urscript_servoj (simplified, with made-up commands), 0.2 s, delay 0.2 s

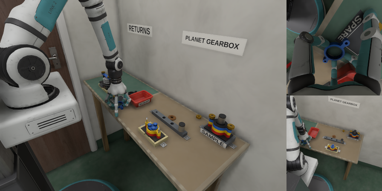R joints -25 37 127 0 17 40, 418 168 5, -1 0 -100, 96 -27 0, 52, tips 0 -34 137, 100 -33 139, 20 27 136, -20 27 136, -100 -33 139. Torso joints 706. Base. Camera 106 -549 511, 49 72 -50, 82 -57 -2
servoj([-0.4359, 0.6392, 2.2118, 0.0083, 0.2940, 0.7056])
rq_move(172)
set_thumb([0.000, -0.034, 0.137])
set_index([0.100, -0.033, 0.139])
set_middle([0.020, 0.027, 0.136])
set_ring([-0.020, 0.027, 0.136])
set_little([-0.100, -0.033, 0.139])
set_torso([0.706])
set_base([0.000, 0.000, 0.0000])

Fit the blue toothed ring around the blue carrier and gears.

servoj([-0.4234, 0.5458, 2.2431, 0.0017, 0.3559, 0.6993])
rq_move(196)
set_thumb([0.000, -0.029, 0.135])
set_index([0.093, -0.031, 0.144])
set_middle([0.016, 0.024, 0.134])
set_ring([-0.017, 0.023, 0.134])
set_little([-0.090, -0.030, 0.145])
set_base([0.000, 0.000, -0.0001])
